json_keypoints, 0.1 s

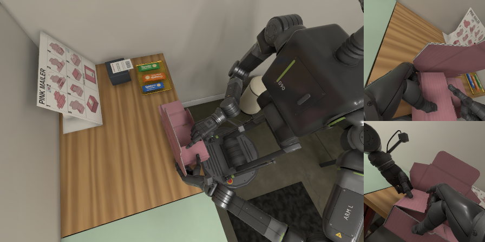R 381 13 893, 47 29 -83, 83 18 53, 69, tips 16 -9 123, 15 106 124, 6 44 75, -10 40 66, -22 39 59. L 443 70 869, -13 -91 -39, -92 -3 38, 63, tips 17 7 123, 15 -98 126, 7 -43 74, -10 -40 66, -21 -39 59. Base. Camera 561 226 1665, -17 -40 -90, -96 29 6
{"right": {"points": [324.8, -22.6, 992.8, 343.7, 5.0, 869.4, 417.5, 20.5, 916.0], "thumb": [15.6, -8.9, 122.7], "index": [15.1, 105.7, 123.6], "middle": [6.1, 43.6, 74.6], "ring": [-10.1, 39.9, 66.0], "little": [-21.6, 38.9, 59.4]}, "left": {"points": [459.3, 179.6, 915.6, 405.0, 69.1, 884.4, 481.8, 71.6, 852.7], "thumb": [16.8, 7.4, 123.3], "index": [15.3, -98.1, 125.8], "middle": [6.5, -43.5, 74.4], "ring": [-10.4, -39.9, 66.3], "little": [-21.3, -38.7, 59.4]}, "base": [0.0, 0.0, 0.000]}

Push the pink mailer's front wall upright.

{"right": {"points": [324.9, -22.6, 992.9, 344.5, 5.2, 869.7, 417.2, 20.5, 915.7], "thumb": [14.6, -8.0, 122.7], "index": [14.9, 106.6, 123.3], "middle": [6.1, 43.6, 74.5], "ring": [-10.2, 40.0, 66.0], "little": [-21.1, 38.9, 60.1]}, "left": {"points": [459.2, 180.4, 914.2, 405.9, 70.1, 881.8, 481.0, 72.5, 851.4], "thumb": [12.1, 5.6, 123.2], "index": [14.9, -97.1, 125.9], "middle": [6.5, -43.5, 74.5], "ring": [-10.4, -39.9, 66.4], "little": [-20.9, -38.8, 59.5]}, "base": [0.0, 0.1, 0.000]}
